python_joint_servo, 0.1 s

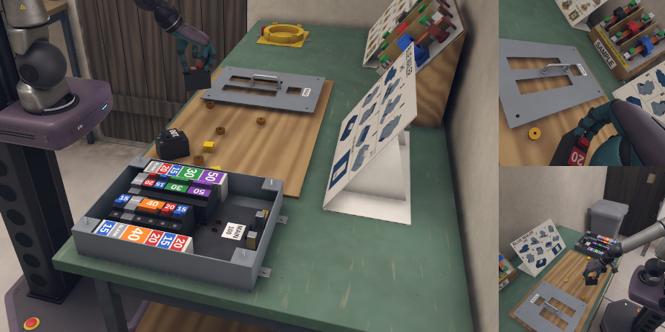R joints -2 -2 31 127 4 18 -4, 379 230 167, 0 0 -100, 83 56 0, 36, tips 15 20 124, 23 71 125, 6 71 125, -10 42 57, -22 41 51. Torso joints 670. Base. Camera 844 -919 672, -21 80 -56, 96 26 1
arm.servo_j([-0.032, -0.030, 0.543, 2.209, 0.072, 0.310, -0.077])
arm.gripper.move(0.036)
arm.move_thumb(0.015, 0.020, 0.124)
arm.move_index(0.023, 0.071, 0.125)
arm.move_middle(0.006, 0.071, 0.125)
arm.move_ring(-0.010, 0.042, 0.057)
arm.move_little(-0.022, 0.041, 0.051)
torso.move(0.670)
base.move(0.000, 0.000, 0.000)

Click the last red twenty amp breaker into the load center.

arm.servo_j([-0.033, -0.032, 0.541, 2.206, 0.075, 0.314, -0.079])
arm.gripper.move(0.021)
arm.move_thumb(0.018, 0.049, 0.116)
arm.move_index(0.022, 0.056, 0.121)
arm.move_middle(0.006, 0.057, 0.120)
arm.move_ring(-0.010, 0.044, 0.056)
arm.move_little(-0.021, 0.041, 0.051)
